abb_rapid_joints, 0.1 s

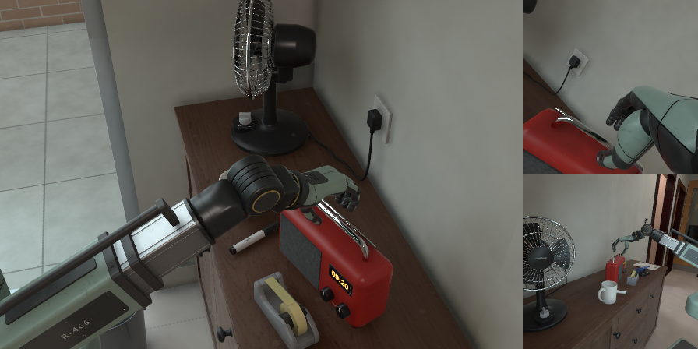R joints -28 113 9 79 11 -58 -13, 570 328 209, 26 21 -94, 73 60 33, 41, tips 15 19 125, 21 75 125, 4 75 126, -12 75 122. Torso joints 462. Camera 509 -501 977, -6 77 -64, 100 7 -1
MoveAbsJ [-27.6,113.1,8.8,79.0,11.4,-57.8,-12.8], vmax, fine, tool0;
g_MoveTo 41.4;
Set_thumb [14.8,18.6,124.6];
Set_index [20.9,74.6,125.3];
Set_middle [4.1,75.4,125.5];
Set_ring [-12.4,75.4,121.7];
Set_torso [462.3];

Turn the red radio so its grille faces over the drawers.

MoveAbsJ [-27.8,110.9,8.0,77.8,11.5,-55.5,-13.1], vmax, fine, tool0;
g_MoveTo 41.8;
Set_thumb [15.4,17.8,124.2];
Set_index [20.9,74.8,125.4];
Set_middle [4.1,74.7,125.1];
Set_ring [-12.4,75.3,121.7];
